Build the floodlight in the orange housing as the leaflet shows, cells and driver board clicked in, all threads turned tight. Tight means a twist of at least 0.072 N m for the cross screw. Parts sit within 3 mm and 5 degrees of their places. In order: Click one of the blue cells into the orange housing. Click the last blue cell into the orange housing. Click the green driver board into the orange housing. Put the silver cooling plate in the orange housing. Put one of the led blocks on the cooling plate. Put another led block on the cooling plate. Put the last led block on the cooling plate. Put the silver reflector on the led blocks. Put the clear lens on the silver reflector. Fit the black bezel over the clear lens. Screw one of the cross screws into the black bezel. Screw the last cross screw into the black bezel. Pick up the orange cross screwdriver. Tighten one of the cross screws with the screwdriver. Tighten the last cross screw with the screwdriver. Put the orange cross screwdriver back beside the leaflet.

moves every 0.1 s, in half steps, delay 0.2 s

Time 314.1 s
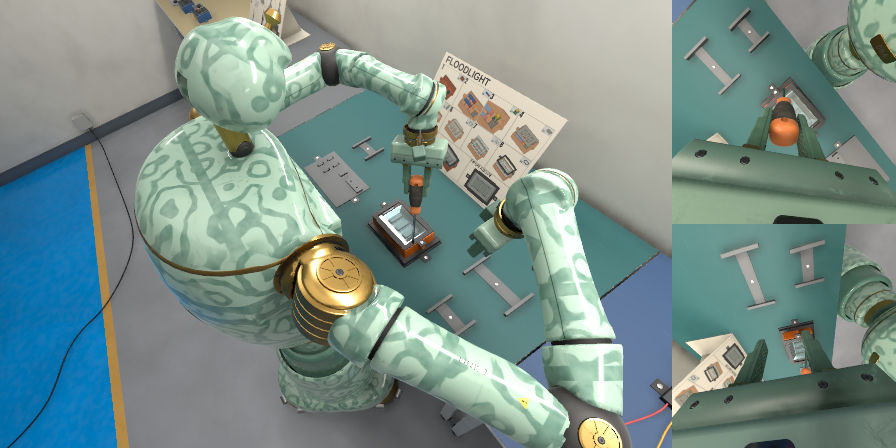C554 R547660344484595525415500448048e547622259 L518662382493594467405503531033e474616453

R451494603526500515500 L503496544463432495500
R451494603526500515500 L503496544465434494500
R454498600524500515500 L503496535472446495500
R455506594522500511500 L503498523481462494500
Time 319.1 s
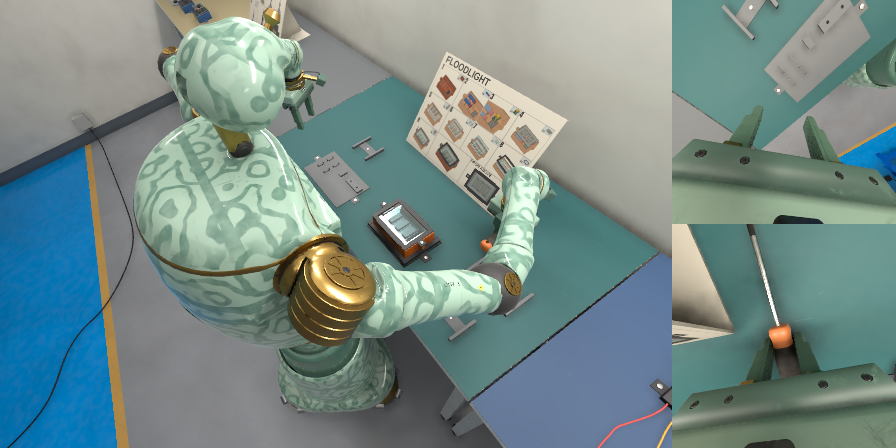C554 R578715378500600500552500414029e543651314 L444671473500600500456500410058e373606465

R499488498
R499468498
R500446500
R498430501
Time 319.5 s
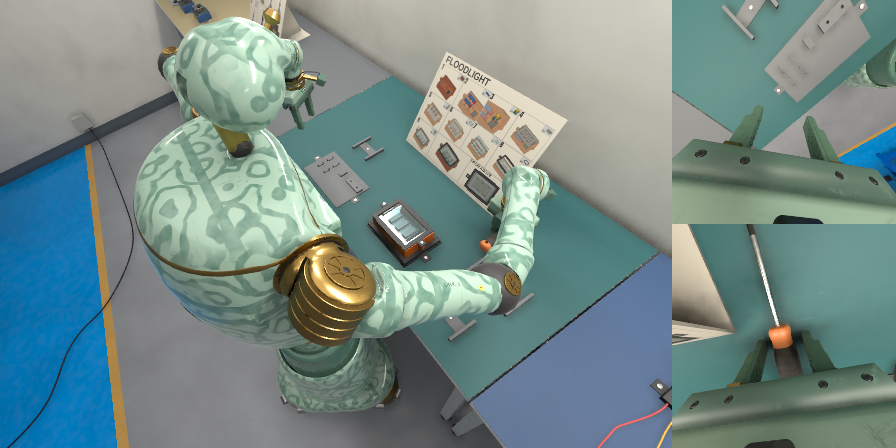C554 R578715378500600500552500414050e544651314 L444671473500600500456500410058e373606465

R497422499
R499418498
R499428498
R500444500
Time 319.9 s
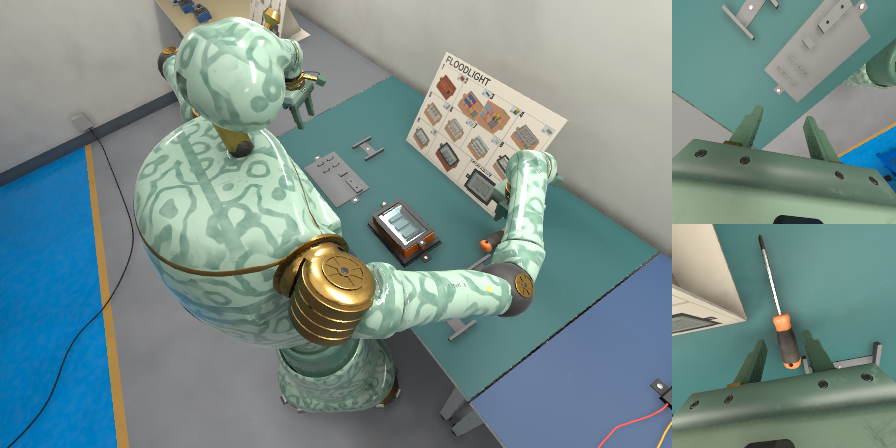C554 R578700378500600500552500414050e547646311 L444671473500600500456500410058e373606465

R500466500
R500484500
hold
hold
